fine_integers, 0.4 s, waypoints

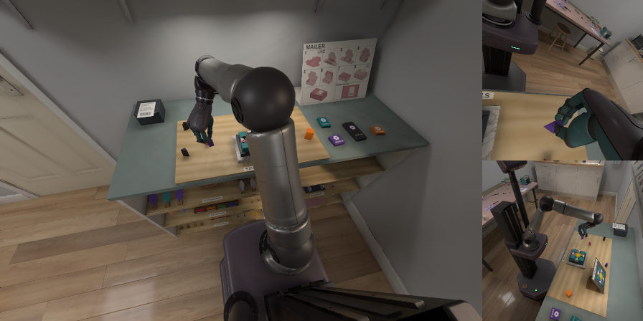R 473 175 948, 6 -4 -100, -83 56 -7, 4, tips 16 38 123, 23 57 125, 7 56 125, -10 40 60, -21 40 54. Base. Head -12 54. Camera 13 140 1418, 57 -12 -81, -20 -98 0
47288,17525,94776,-14556,27431,-1003,377,1572,3769,12350,2328,5665,12508,652,5627,12470,-967,4048,5999,-2121,3988,5438,0,0,0,-2043,9491

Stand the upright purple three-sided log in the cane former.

49482,8268,96197,-6068,30258,-3109,0,1718,5214,11838,2167,4873,12219,604,4975,12171,-969,4104,5745,-2125,4095,5204,-16,8,0,-2050,9491
